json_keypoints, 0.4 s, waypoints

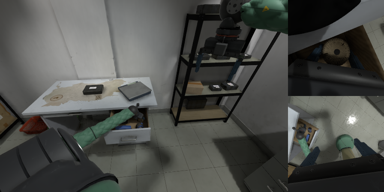R 629 124 684, 0 0 -100, 0 -100 0, 110. L 722 607 41, 53 8 -85, 17 -99 0, 76. Camera 129 62 876, 62 52 -58, 64 -77 0
{"right": {"points": [629.7, 124.7, 804.3, 629.5, 189.4, 684.1, 629.5, 59.4, 684.4]}, "left": {"points": [658.9, 596.6, 142.5, 729.9, 559.6, 41.1, 714.0, 654.0, 40.7]}}

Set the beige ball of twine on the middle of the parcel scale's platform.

{"right": {"points": [629.6, 124.8, 803.8, 629.5, 189.6, 683.7, 629.5, 59.6, 683.9]}, "left": {"points": [654.4, 595.5, 148.4, 724.4, 565.6, 47.1, 710.7, 646.1, 46.8]}}
